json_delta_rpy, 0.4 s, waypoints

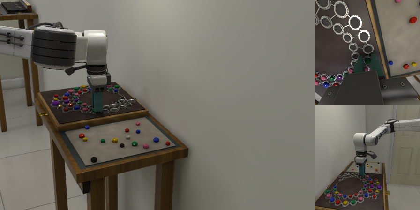R 776 -97 45, 0 0 -100, -36 -93 0, 22. Base. Camera 108 -1163 600, 61 69 -40, 76 -65 4

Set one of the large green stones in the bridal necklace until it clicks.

{"arm": {"position": {"x": -0.6, "y": 0.6, "z": 5.6}, "grip": 0.00}, "base": {"forward": -0.1, "left": -0.1, "turn_left": 0.0}}
